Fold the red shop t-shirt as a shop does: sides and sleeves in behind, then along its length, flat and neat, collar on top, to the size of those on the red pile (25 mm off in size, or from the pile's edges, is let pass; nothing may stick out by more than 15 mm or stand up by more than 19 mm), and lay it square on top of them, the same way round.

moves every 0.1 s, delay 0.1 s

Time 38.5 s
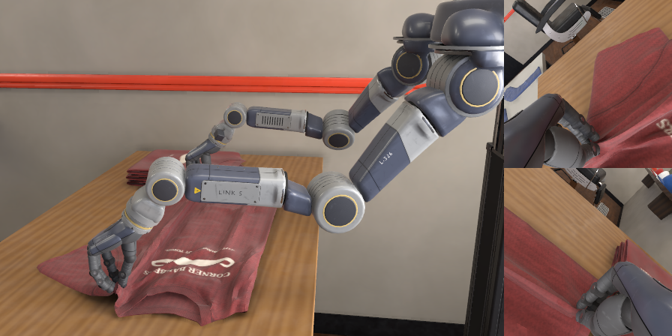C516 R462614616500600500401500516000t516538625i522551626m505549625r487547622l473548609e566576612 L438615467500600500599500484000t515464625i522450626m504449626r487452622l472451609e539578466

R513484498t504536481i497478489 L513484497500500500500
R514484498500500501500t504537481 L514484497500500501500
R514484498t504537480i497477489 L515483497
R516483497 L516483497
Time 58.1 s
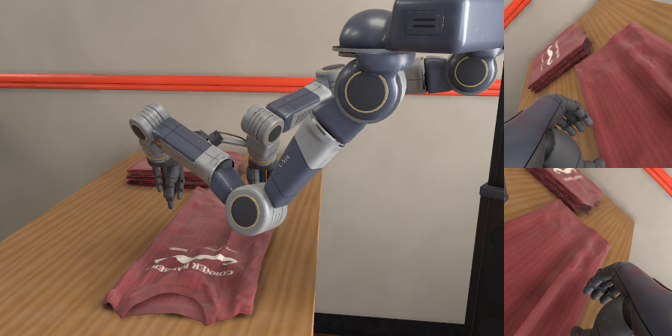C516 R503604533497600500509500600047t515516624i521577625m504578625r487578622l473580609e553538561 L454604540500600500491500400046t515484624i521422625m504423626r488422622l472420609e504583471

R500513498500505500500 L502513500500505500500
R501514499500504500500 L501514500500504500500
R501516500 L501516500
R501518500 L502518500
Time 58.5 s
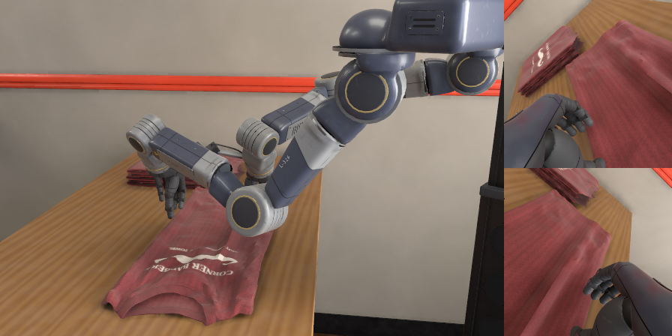C516 R502610532497600501515500599047t515516624i521577625m504578625r487578622l473580609e553542558 L454610540500600500485500401046t515484624i521422625m504423626r488422622l472420609e504584471

R502518500 L502518500
R502516500 L501515500
R501509500 L501509500
hold
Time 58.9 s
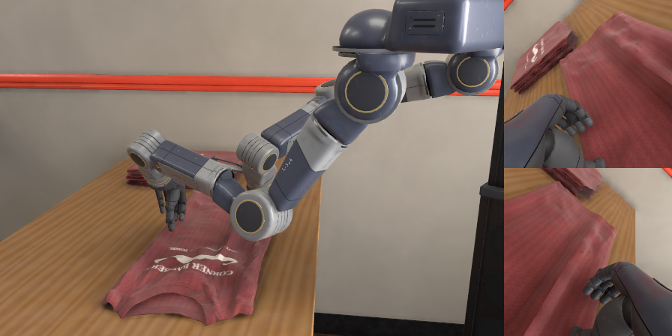C516 R502617532497600501515500599047t515516624i521577625m504578625r487578622l473580609e553546557 L454617540500600500485500401046t515484624i521422625m504423626r488422622l472420609e506585471

hold
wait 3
R502500501 L502498501
Re499497500
hold
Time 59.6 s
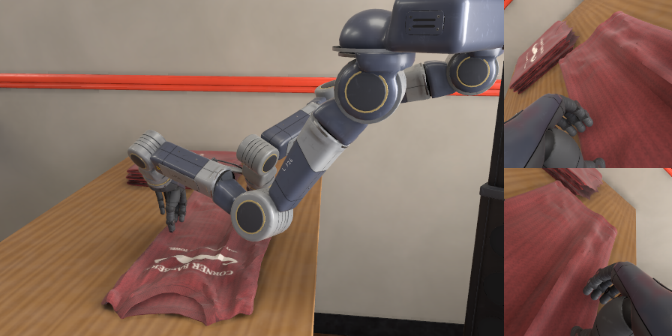C516 R503617533497600501515500599047t515516624i521577625m504578625r487578622l473580609e553545557 L454617540500600500485500401046t515484624i521422625m504423626r488422622l472420609e506585471

hold
hold
R502501500 L501501500
R502505500 L501506500
R501508500 L502509500
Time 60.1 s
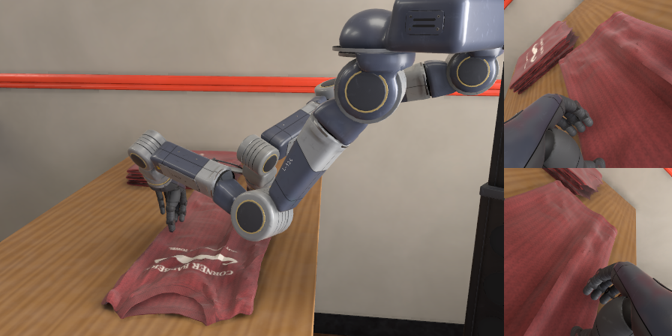C516 R503618533497600501515500599047t515516624i521577625m504578625r487578622l473580609e553546557 L454618540500600500485500401046t515484624i521422625m504423626r488422622l472420609e506585471

R501508500 L502509500
R501506501 L501508500
R501505500 L501507500
R501504500 L502505500
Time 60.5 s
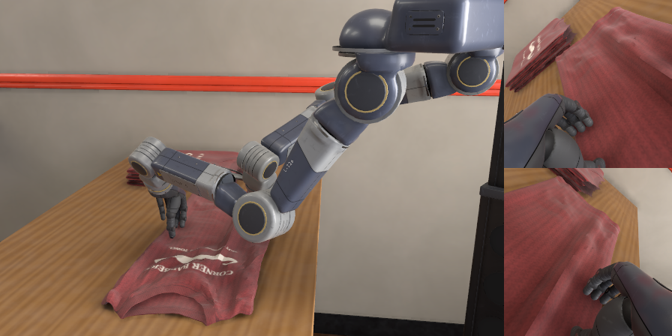C516 R503621533497600501515500599047t515516624i521577625m504578625r487578622l473580609e553547556 L454622540500600500485500401046t515484624i521422625m504423626r488422622l472420609e507586470

R501503500 L502505500
R501503500 L501505500
R501503500 L501506500m500499500
R501503500 Lr500499500
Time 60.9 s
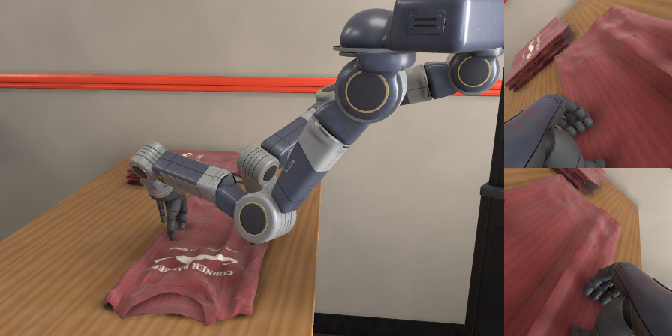C516 R503623533497600501515500599047t515516624i521577625m504578625r487578622l473580609e553548556 L454623540500600501485501401046t515484624i521423625m504423625r488422622l472420609e507586470

R501503500
R501503500 L501505499
Li500499501m500498501
R501503500i500501501
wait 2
Rt500505500i500495500m500495500r500495500l500496500 Lt500495500i500505500m500504500r500505500l500505500
Ri500494499 Li500506500m500505500
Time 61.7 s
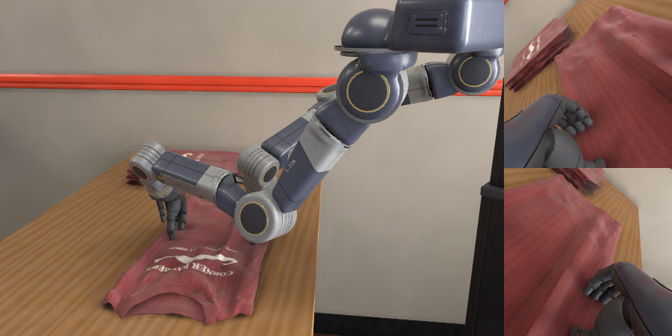C516 R503623533497600501515500599047t515516624i521577626m504578625r487578622l473580609e553548555 L454623540500600501485501401046t515484624i521423626m504423625r488422622l472420609e507586470

Rr500495500l500496500 L502505500r500505500l500505500
R501502500t500504500i500494500m500496500r500495500l500496500 Lt500495500i500507500m500505500r500505500l500505500
Rt500504500i500496500m500496500r500495500l500496500 Li500506500m500505500r500505500l500505500
Rt500504500i500496500m500496500r500495500l500495500 L501504498t500495500i500507500m500505500r500505500l500505500
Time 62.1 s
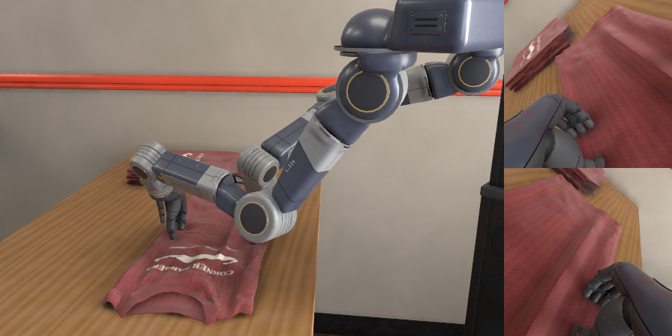C516 R502623533497600501515500599038t515519624i521571625m504572625r487571622l473575609e553548556 L454623540500600501485501401038t515481624i521428626m504428625r488428622l472427609e507586471

Rt500505500i500495500m500496501r500495500l500495500 Lt500495500i500507499m500505500r500505500l500505500
Rt500505500m500496501r500495500l500495500 L502505499t500495500i500507499m500505500r500505500l500505500
R502503500t500505500i500495500m500496500r500495500l500495500 L502505499t500494500i500507500m500505500r500505500l501506500
Rt500506500i500495500m500495500r500495500l500495500 Lt500494500i500505500m500505500r500505500l501506500
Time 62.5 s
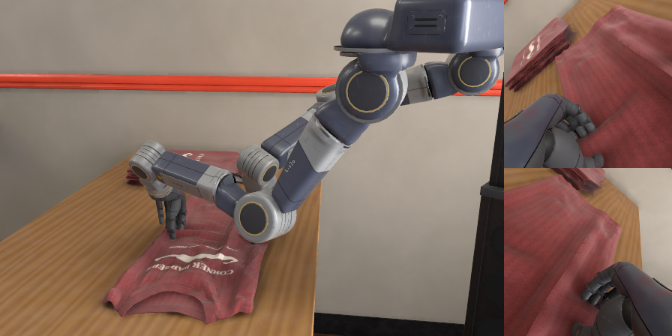C516 R502623533497600501515500599031t515521625i521566626m504567625r487565622l473569609e553548556 L454623540500600501485501401029t515478625i521435625m504434625r488434622l472434609e507586470

Rt500506500i500495500m500495500r500495500l500495500 Lt500493500i500506500m500505501r500505500l500506500
Rt500507500i500494500m500496500r500495500l500495500 Lt501492499i500507499m500505500r500505500l500505500
R501502500t500507500i500494500m500495500r500495500l500495500 Lt501491499i500506500m500505500r500506500l500505500
Rt500508499i500494499m500495500r500495500l500495500 Li500506500m500505500r500506500l500505500
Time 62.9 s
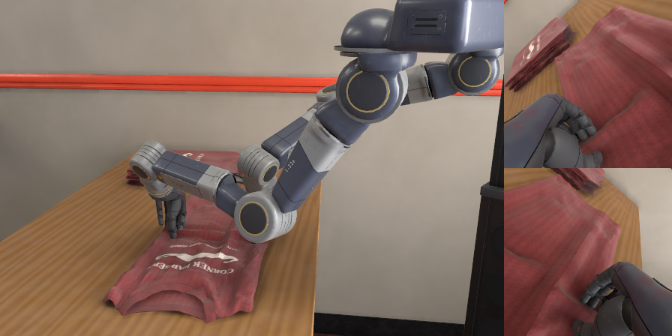C516 R502622533496600501515500599020t515526625i521560626m504562625r487558622l473562609e553548556 L454623540500600500485500401016t515473625i521441626m504441625r488441622l472442609e507586470

R501503500t500508499i500493499m500495500r500495500l500495500 Lt500493500i500506500m500505500r500506500l500505500
Rt500508499i500494500m500495500r500495500l500495500 Lt500493500i500507500m500505500r500506500l500506500
Rt500502500m500495500r500495500l500495500 Lt500493500i500507499m500505500r500506500l500506500
Ri500493499m500495500r500494500l500494500 Lt500497499i500508498m500506500r500506499
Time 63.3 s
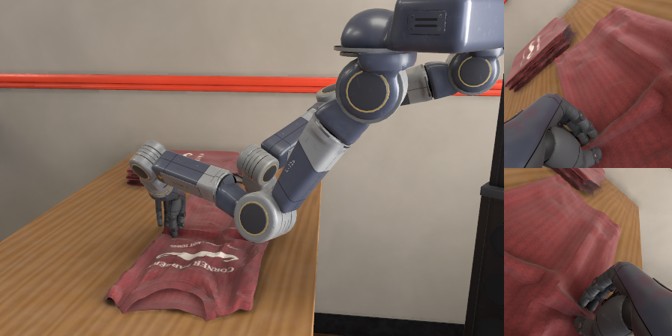C516 R502622533496600501515500599011t515530625i521555626m504557625r487553622l473556609e553548556 L454623540500600501485501401009t515469626i521446627m504445626r488448622l472448610e507586471

Ri500492498m500494500l500494500 Li500503499m500506500
R502503499m500494500 Li499502499m500506499
Rm500494499 Lt501480495i498509497m500503498
Rt500506499i500497499m500496499 Lt503466488i498516494m500506496r500501500
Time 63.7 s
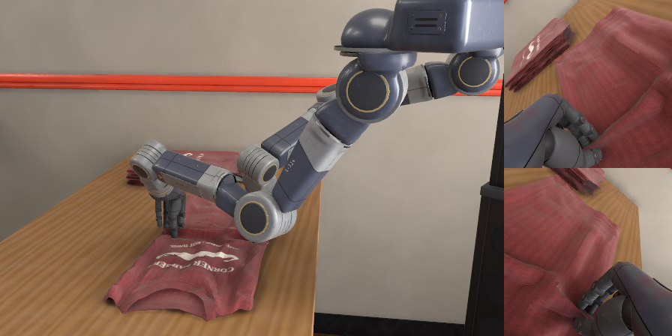C516 R502622533496600501515500599009t515527625i521551626m504552626r487548622l473550610e553548556 L454623541500600500485500401007t515471625i521448626m504450626r488452621l472451609e507586471

Rt501519495i499492497m501496498 Lt505457480i498522490m501509494
Rt503532489i498485494m501493496 Lt505459480i498522489
R501502499t505541481i498479490m501489494
hold
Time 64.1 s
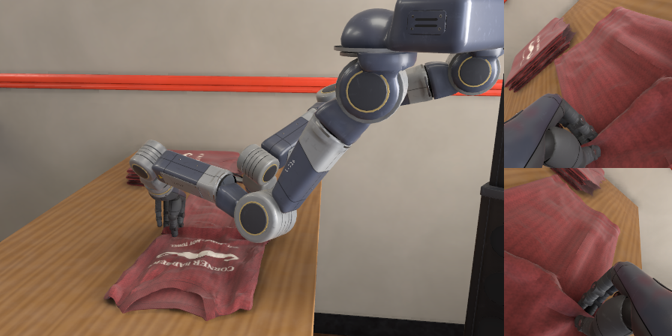C516 R502622533496600501515500599004t515532625i520551626m504552626r487548622l473549609e553548556 L454623540500600500485500401003t515466625i521449626m505448626r487452622l472451609e507586471

R502503499t505539481i499478489
Rm502488494
R502503499i498477489m502487494
hold
hold
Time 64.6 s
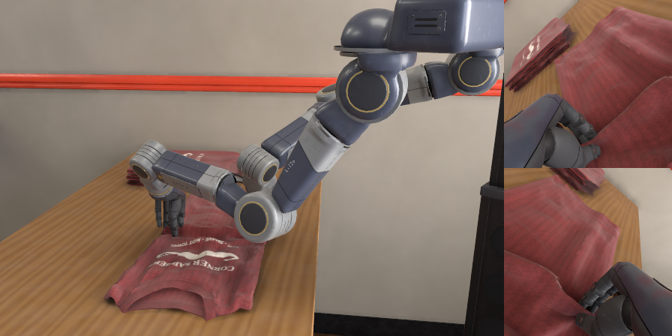C516 R502622533496600501515500599003t515533625i521551626m502551626r487548622l473549609e553548556 L454623540500600501485500401003t515466625i521448626m505448626r487452622l472451609e507586470

Rt505540481 L501506499
hold
Rm504487494
hold
hold
Rm504487493
L501505498
hold
R502502499
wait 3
L502504499
R501498499e500497499 L502501499e501496500
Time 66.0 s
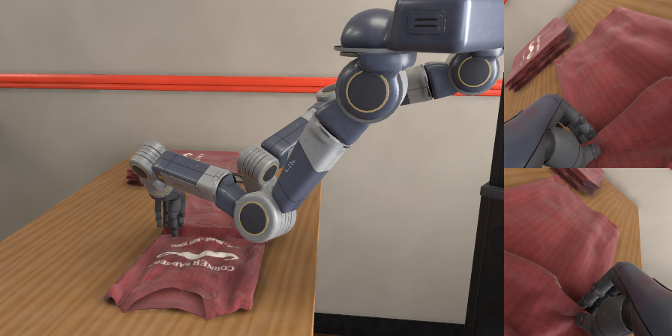C516 R502622533497600501515500599002t515533625i522550626m501550626r487547622l473549609e553548556 L454623540500600501485500401003t515466625i521448626m505448626r487452622l472451609e507586470

R502493499e500492499 L501496499e500491500
R502488499e500487499 L501490499e500486500
R502482500e500483500 L502482499e500482500
R502477500e500480500 L502476499e499479501
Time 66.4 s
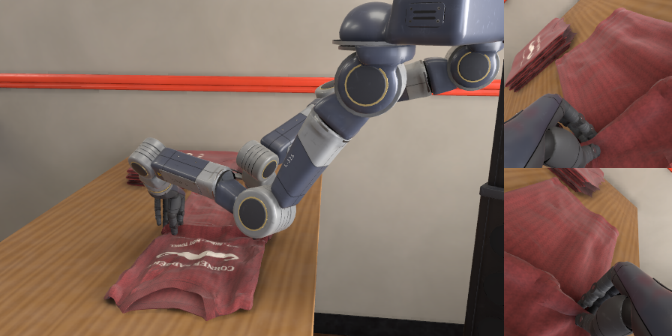C516 R502617533497600501515500599002t515533625i522550626m501550626r487547622l473549609e553543556 L454618540500600500485500401003t515465625i521448626m505447626r487451622l472451609e508581470

R502474500e500478501 L502474500e498478501
R501475500e500478501 L501475501e498478501
R501479501e500480500 L501478500e499479501
R501481501e500481499 L501480500e499479501
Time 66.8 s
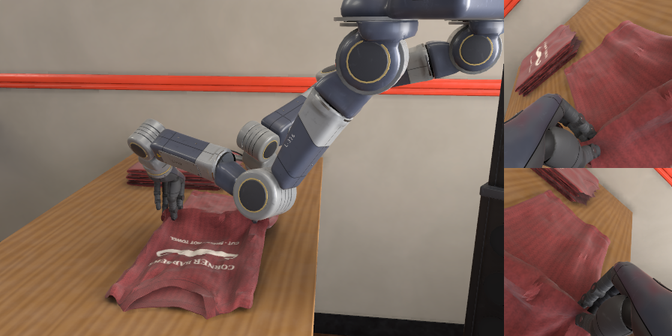C516 R503608532497600501515500599002t515533625i522550626m501550626r487547622l473549609e553533556 L454609540500600500485500401003t515465625i521448626m505447626r487451622l472451609e507571470

R501480500e500480499 L502480500e499479501
R502480500e500481499 L502480500e499479501
R502480500e500480500 L502479500e499479501
R502480500e500481499 L501480500e499479501
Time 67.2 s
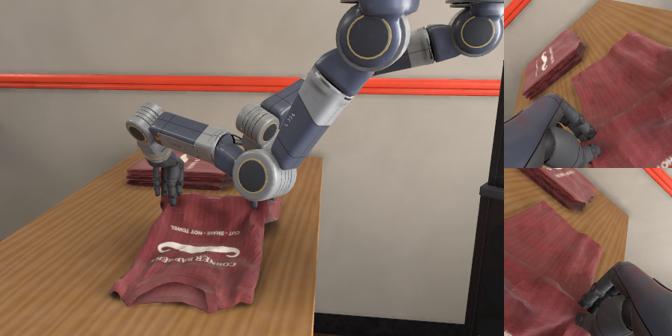C516 R503599533497600501515500599002t515533625i522550626m501550626r487547622l473549609e553524556 L454600540500600500485500401003t515465625i521448626m505447626r487451622l472451609e507563470

R501479500e500480499 L501479500e499479501
R501480500e500480499 L501480500e499479501
R501481500e500481499 L502480500e499479500
R502480500e500480500 L502479500e499479500
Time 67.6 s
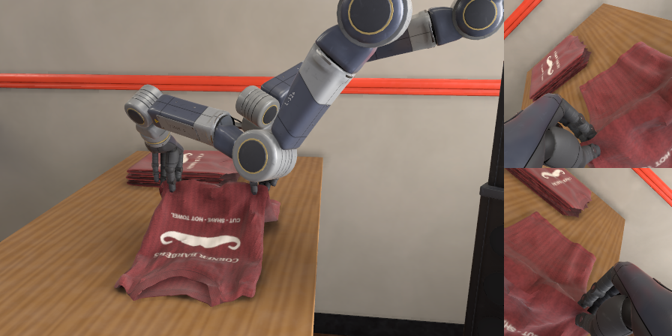C516 R502590533497600501515500599002t515533625i522550626m501550626r487547622l473549609e553516556 L454591540500600500485500401003t515465625i521448626m505447626r487451622l472451609e507554470

R502479500e500480500 L502479500e499479501
R502479500e500480500 L501479500e499479501
R502480500e500481499 L501480500e499479501
R501480500e500481499 L501480500e499479501
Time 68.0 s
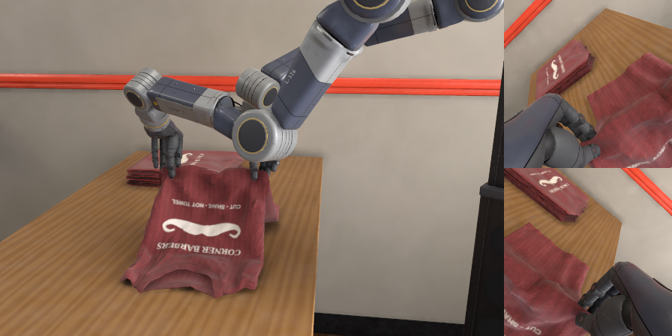C516 R503580533497600501515500599002t515533625i522550626m501550626r487547622l473549609e553507556 L454581540500600500485500401003t515465625i521448626m505447626r487451622l472451609e507545470

R501480500e500480499 L502479500e499479501
R502479500e500480500 L502478500e499479501
R502479500e500480500 L502479499e499479501
R502479500e500480500 L502479500e499479501
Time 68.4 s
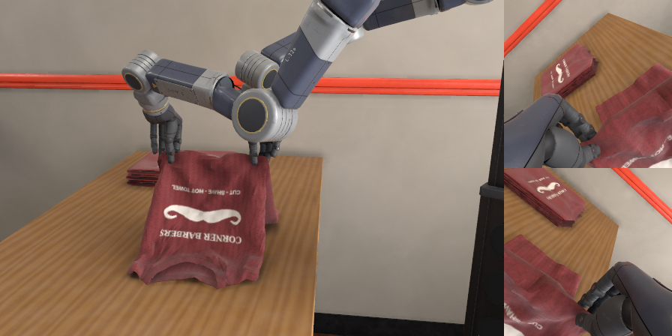C516 R502571533497600501515500599002t515533625i522550626m501550626r487547622l473549609e553498556 L454572540500600500485500401003t515465625i521448626m505447626r487451622l472451609e508536470

R502480500e500480499 L502480500e499479501
R501479500e500480499 L502479500e498478501
R501480500e500480499 L502480500e499478500
R502484500e500481498 L501483500e499479501
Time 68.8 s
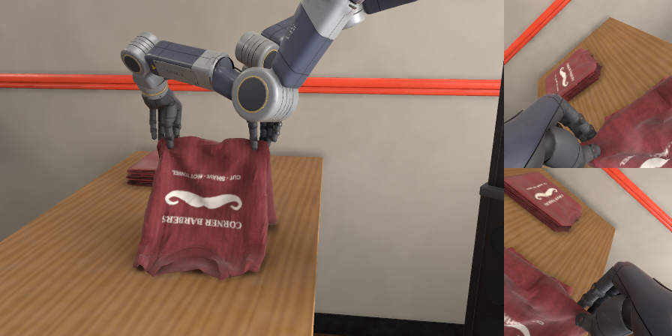C516 R502563533497600501515500599002t515533625i522550626m501550626r487547622l473549609e553489556 L454564540500600500485500401003t515465625i521448626m505447626r487451622l472451609e508527470

R502488500e500486498 L501488500e500483501
R502492500e500492499 L502492500e499489501
hold
hold
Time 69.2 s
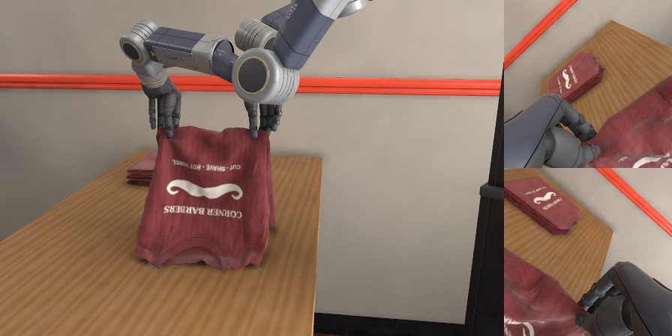C516 R502560533497600501515500599002t515533625i522550626m501550626r487547622l473549609e553485555 L454561540500600500485500401003t515465625i521448626m505447626r487451622l472451609e508522470

hold
hold
hold
hold
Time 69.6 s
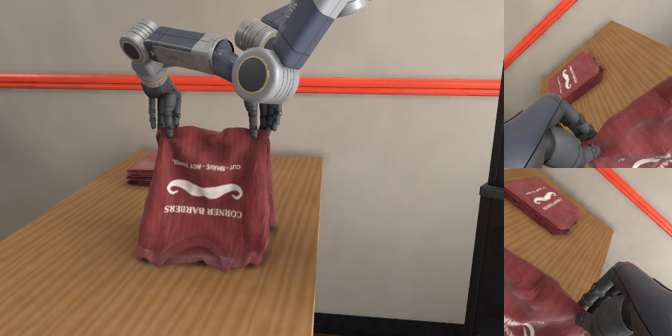C516 R502559533497600501515500599002t515533625i522550626m501550626r487547622l473549609e553485555 L454561540500600500485500401003t515465625i521448626m505447626r487451622l472451609e508522470

hold
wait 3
R502495500 L501494500
R502490500500500501500 L501489500501500501500
R502488501501500501500 L501486500
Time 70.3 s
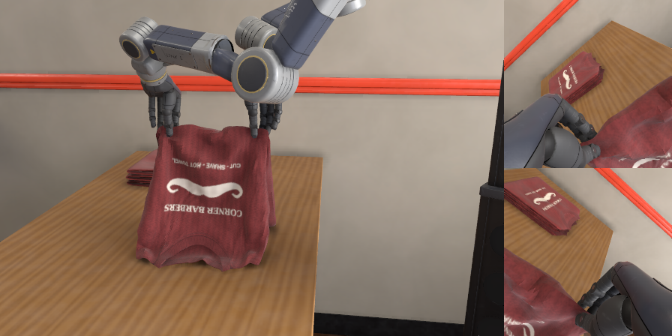C516 R502557533496600501515500599002t515533625i522550626m501550626r487547622l473549609e553484556 L454558540500600501485501401003t515465625i521448626m505447626r487451622l472451609e508522470

R502487501501500501500 L502486500
R503486501501500501500 L501485500501500501500
R503485502501499501500 L501484500501499501500
R503484502501499502500 L502483501501499501500
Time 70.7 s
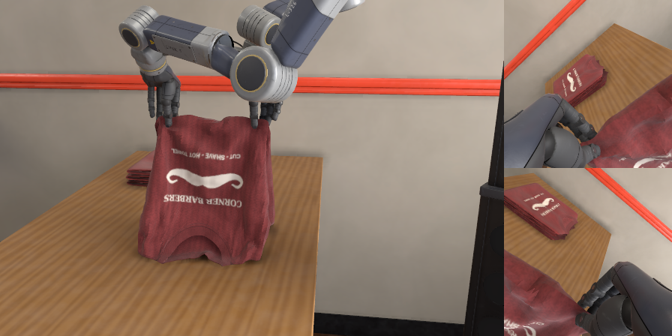C516 R503552533495600503514498599002t515533625i522550626m501550626r487547622l473549609e553482558 L454553540499600502486502401003t515465625i521448626m505447626r487451622l472451609e507522470

R503484502 L502482501501499501500
R503484503501500501500e500490506 L502481501501499501500
R503483504501499501500e500488507 L502482501501499501500
R503483504501498501500 L502483502502498501500
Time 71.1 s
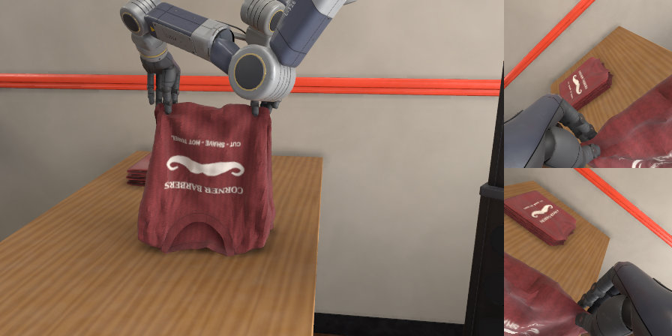C516 R503545534493600504513497599002t515533625i522550626m501550626r487547622l473549609e553478561 L454545541497600503487503401003t515465625i521448626m505447626r487451622l472451609e506521471

R503483505502497501500 L502482502502497500500m500513493
R505484507503495500500 L504483502502496500500
R505484510503494500500 L505483503503494500500
R506484513503493499500 L506484504503493499500i498523489
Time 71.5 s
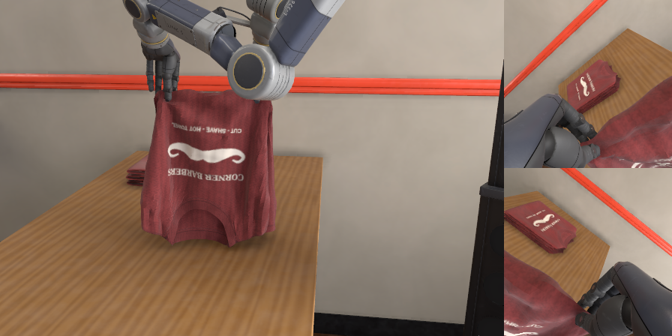C516 R504538538492599507506494600002t515533625i522551626m501550626r487547622l473549609e554474565 L454538542497600507494507400003t515465625i521448626m503447626r487451622l472451609e506521471

R507484516503493499500i497477488e506484516 L506484504503493499500
R508484518503493500500e506479516 L507484504503493499500
R508484520503493500500e507476516 L508484505503493500500
R508485521504493499500e510478518 L509484505504493500500
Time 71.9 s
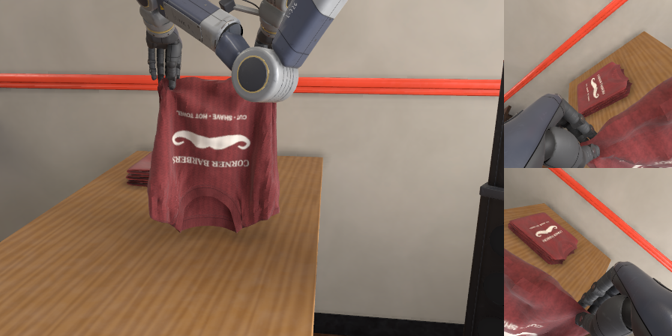C516 R507531546492599511495489599002t516534625i521552626m501550626r487547622l473549609e557465572 L457531544497599511505512401003t514465625i521448626m503447626r487451622l472451609e508523471

R509485522504493499500 L510484505504492499500
R509484521503492499500 L510485505503492499500
R509484521503492499500 L510485505503492500500
R509485520504492500500 L511484505503492500500
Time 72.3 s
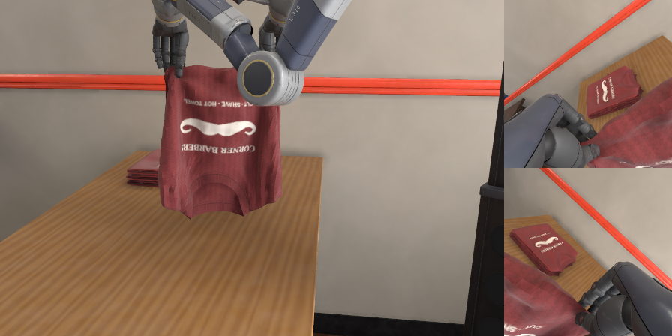C516 R510525555492599515483484597002t516534625i521552626m501550626r487547622l473549609e563459581 L460525546496599516517517403002t514465625i521448626m503447626r487451622l472451609e511524472

R509485519504492500500 L512484505503492500500
R510485518503492500500e519482518 L513485504503492501500
R510485519503492500500e520482517 L514485504503491501500
R510486519503491500500e522485517 L516485504502491501500
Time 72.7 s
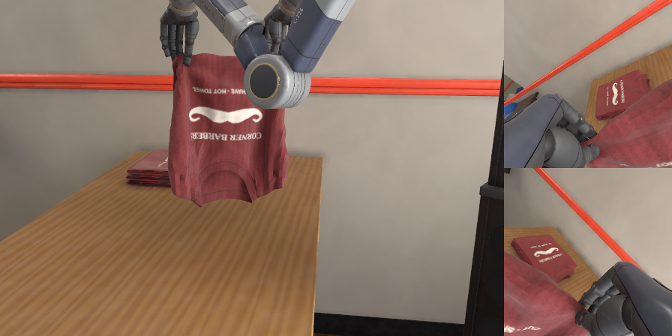C516 R514518565489598519470478593002t516535625i521552626m501550626r487547622l473549609e571452588 L466518549493598521531522407002t514465625i521448626m503447626r487451622l472451609e514525473

R511486518503491500500i497475488e524485517 L517486504502491501500
R511486518503492500500e525485516 L517486504502492501500t506461481
R511486518503492500500e526484514 L518486505502492501500
R511487518503492500500t503539481e527488514 L518487504503492501500
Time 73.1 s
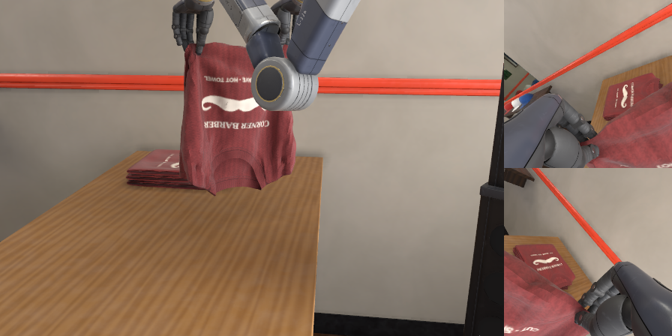C516 R517513572487597522459475588002t517535625i522552626m501550626r487547622l473549609e582445594 L472512551489597522541525412002t513465625i521448626m503447627r487451622l472451609e516527474

R511487517503492500500e528493514 L518488503503491501500i498524489
R511488516502492500500e529493512 L518488503502492501500
R511488515502492500500m504487493e530492511 L518488503502492501500
R511489515503492501500e530491509 L518488503502492502500t507460480
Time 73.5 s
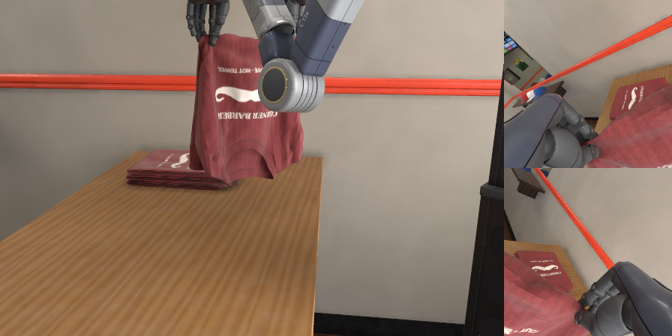C516 R522507581484596524448471580001t518535625i522552626m501550626r487547622l473549609e595441600 L480507553484596525552530420002t513465625i521449626m503447627r487451622l472451609e519527476

R510489514502492501500e531492508 L518489503501492502500
R510490513501493501500e532500509 L518490503501492501500
R511490512501493502500e534510510 L518490503502493501500
R511491511502493502500e535515510 L518491502502493501500
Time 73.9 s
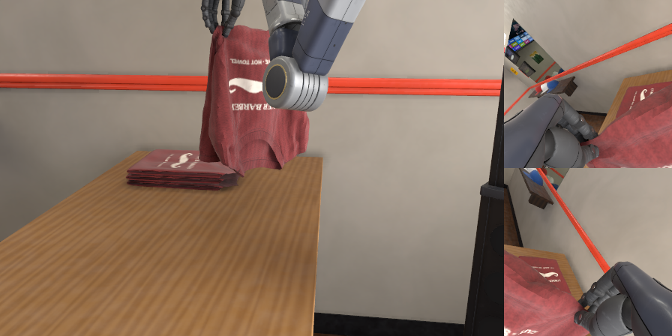C516 R526503586480595524440469574001t518535625i522552626m501550626r487547622l473549609e609441604 L487503555480595525559532426002t513465625i521449626m503447627r487451622l472451609e521527479

R510491511502493502500e534516508 L518491502501493501500
R509492510501493501500e533516506 L517491502501493501500
R509492510501494501500e531510503 L517492502501494501500
R509493509501494501500e529507500 L517493501501494501500
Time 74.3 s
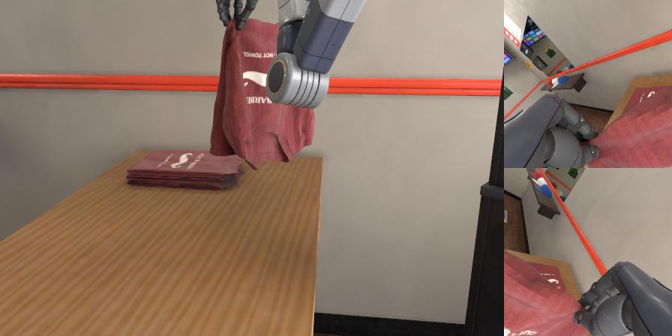C516 R530500592476594523434466567001t518535625i522552626m501550626r487547622l473549609e624447606 L494500556476594524566534433002t513465625i521449626m503447627r487451622l472451609e522526484

R508493508501494501500e527507499 L516493500501494501500
R507494506501494501500e525509499 L515494500501495501500
R507494506501495502500e524508498 L514494501501495501500
R507494506501496502500e521507497 L513495500501495501500
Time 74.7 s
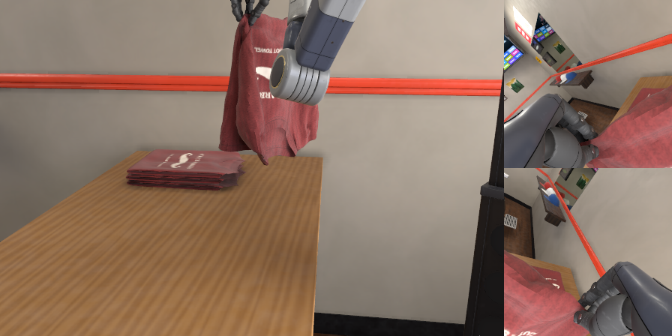C516 R533497596472593523429464560001t519535625i522552626m501550626r487547622l473549609e635450606 L501497557472593523572537441002t513465625i521449626m503447627r487451622l472451609e523524488

R507495505501496501500 L512495500501496501500
R506495504501496501500 L510496500500497501500
R504495503501497501500 L509497499500497500500
R502497500501498500500
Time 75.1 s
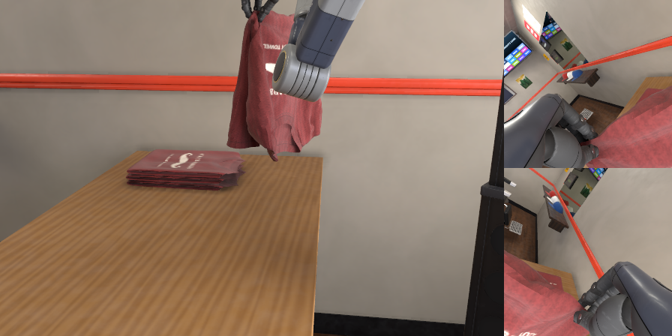C516 R535495598470593522426462556001t519535625i522552626m502550626r487547622l473549609e643451604 L505495558470593523574538444002t512465625i521449626m503447627r487451622l472451609e524523491

L501498498
hold
L500499498
hold
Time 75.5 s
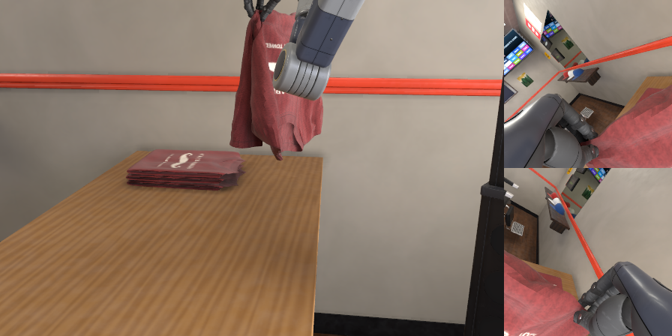C516 R535495598470593522426462555001t519535625i522552626m502550626r487547622l473549609e643450604 L505495558470593522574537444002t512465625i521449626m503447627r487451622l472451609e524523492

R501499499
L500499497
L500500497
hold
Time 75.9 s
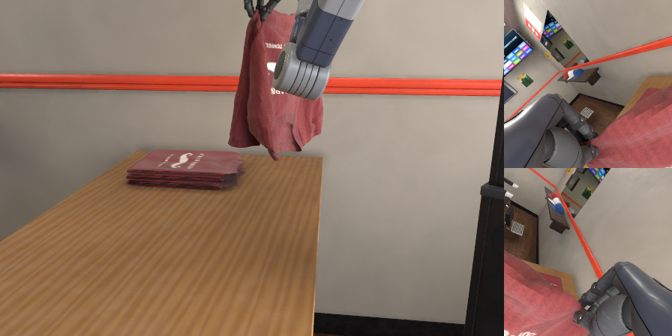C516 R535495599470593522426462555001t519535625i522552626m502550626r487547622l473549609e643450604 L505495557470593522574537444002t512465625i521449626m503447627r487451622l472451609e524523492

hold
hold
hold
hold
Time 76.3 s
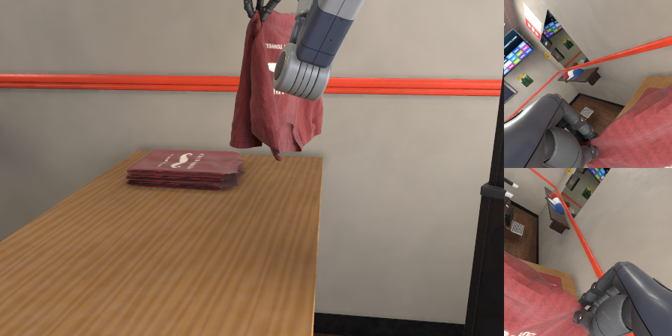C516 R535495599470593522426462555001t519535625i522552626m502550626r487547622l473549609e643450604 L505495557470593522574537444002t512465625i521449626m503447627r487451622l472451609e524523491

hold
hold
hold
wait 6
Re498518502
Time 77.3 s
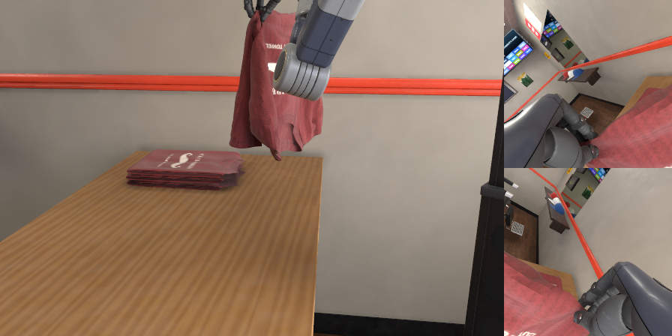C516 R535495599470593522426462555001t519535625i522552626m502550626r487547622l473549609e643450604 L505495557470593522574537444002t512465625i521449626m503447627r487451622l472451609e524523491

Re499541504
R500500498e496550502 L500499498
R500500498e495549500
Re490550496
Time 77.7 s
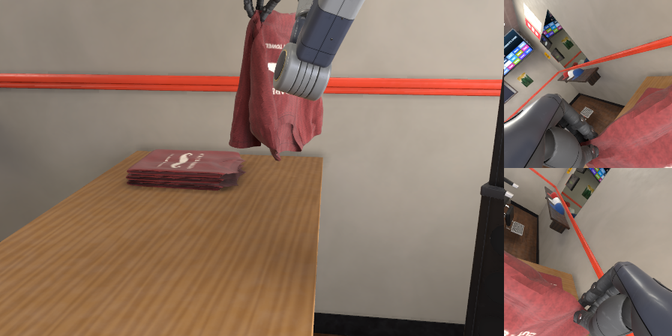C516 R535495599470593522426462556001t519535625i522552626m502550626r487547622l473549609e642469604 L505496557470593522574537444002t512465625i521449626m503447627r487451622l472451609e525523491

Re488550493
Re486547490
Re484545488
Re482543485
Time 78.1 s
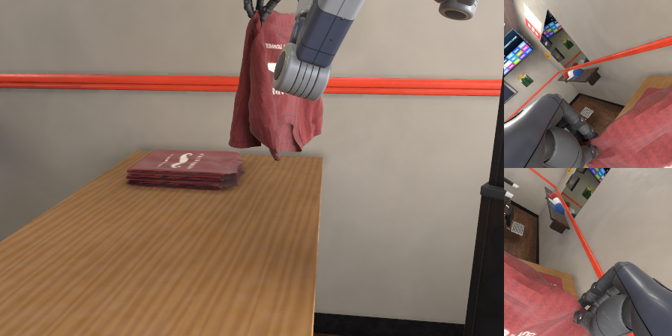C516 R535495598470593522426463556001t519535625i522552626m502550626r487547622l473549609e637491600 L505495557470593523574537444002t512465625i521449626m503447627r487451622l472451609e524523492

R500498498e480541483
Re479537481
Re478534479
Re478531478
